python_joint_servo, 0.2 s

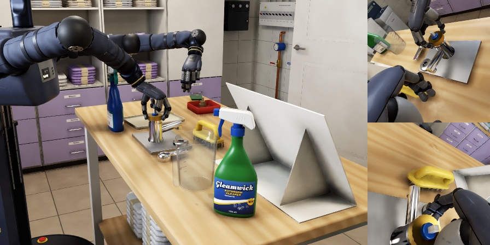R joints 109 24 -118 110 60 -63 95, 537 -43 988, 0 0 -100, 100 5 0, 47, tips 15 14 124, 24 76 125, 6 76 126, -10 43 56, -22 42 51. L joints 89 25 -78 43 118 -91 -80, 644 171 1052, 0 0 -100, 18 98 0, 38, tips 15 -21 124, 24 -73 126, 6 -73 125, -10 -40 66, -22 -39 60. Torso joints 712. Base. Camera 743 -1386 1382, -7 95 -30, 100 8 0
right.servo_j([1.910, 0.411, -2.055, 1.925, 1.049, -1.104, 1.661])
right.gripper.move(0.047)
right.move_thumb(0.015, 0.014, 0.124)
right.move_index(0.024, 0.076, 0.125)
right.move_middle(0.006, 0.076, 0.126)
right.move_ring(-0.010, 0.043, 0.056)
right.move_little(-0.022, 0.042, 0.051)
left.servo_j([1.557, 0.432, -1.365, 0.753, 2.054, -1.596, -1.391])
left.gripper.move(0.038)
left.move_thumb(0.015, -0.021, 0.124)
left.move_index(0.024, -0.073, 0.126)
left.move_middle(0.006, -0.073, 0.125)
left.move_ring(-0.010, -0.040, 0.066)
left.move_little(-0.022, -0.039, 0.060)
torso.move(0.712)
base.move(0.000, 0.000, 0.000)

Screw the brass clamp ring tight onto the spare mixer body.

right.servo_j([1.893, 0.285, -2.025, 1.849, 1.147, -1.361, 1.992])
right.gripper.move(0.032)
right.move_thumb(0.017, 0.037, 0.120)
right.move_index(0.022, 0.063, 0.123)
right.move_middle(0.006, 0.065, 0.123)
right.move_little(-0.022, 0.042, 0.050)
left.servo_j([1.555, 0.435, -1.365, 0.755, 2.055, -1.595, -1.393])
left.move_index(0.023, -0.073, 0.126)
left.move_ring(-0.010, -0.040, 0.065)
left.move_little(-0.021, -0.039, 0.060)
